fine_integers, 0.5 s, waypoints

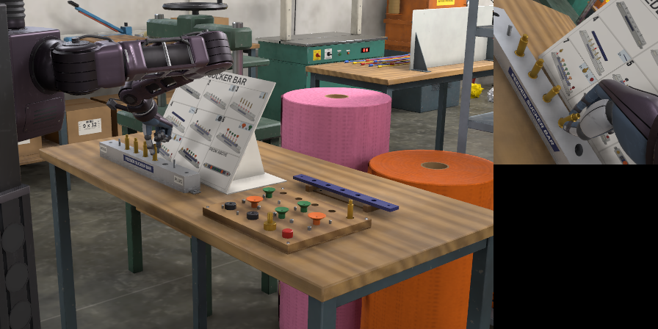R 465 -59 73, 0 0 -100, 100 -3 0, 2, tips 13 28 105, 13 49 106, 5 37 56, -9 35 50, -18 34 45. Base. Camera -1039 -1154 550, 85 46 -27, 48 -88 0
46526,-5856,7268,-22468,-21908,25,199,1304,2804,10458,1345,4860,10561,541,3665,5631,-880,3479,4995,-1840,3375,4463,0,0,0

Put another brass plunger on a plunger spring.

46513,-5872,7290,-22449,-21901,14,723,1279,2345,10463,1317,5304,10573,534,3660,5690,-890,3488,4991,-1816,3378,4447,-11,-10,-1
